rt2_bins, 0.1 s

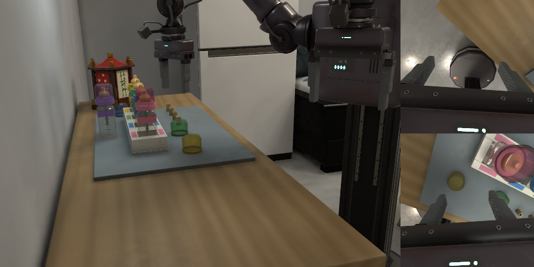R 426 -381 198, 0 0 -100, -11 -99 0, 72. L 501 104 230, 0 0 -100, 0 -100 0, 110. Base. Camera 1180 332 384, -73 -61 -30, -63 77 -3

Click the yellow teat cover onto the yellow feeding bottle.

0 125 136 114 128 128 137 88 128 128 128 128 128 128 0 128 128 128
